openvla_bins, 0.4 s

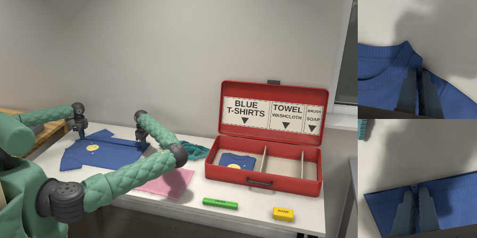R -218 175 2209, 3 90 44, -31 43 -85, 7. L -636 124 2338, 3 90 44, 32 -43 85, 6. Base. Camera 1146, -3 -90 -44

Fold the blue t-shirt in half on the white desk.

129 111 120 128 128 128 3 127 111 121 128 128 128 1 128 128 128
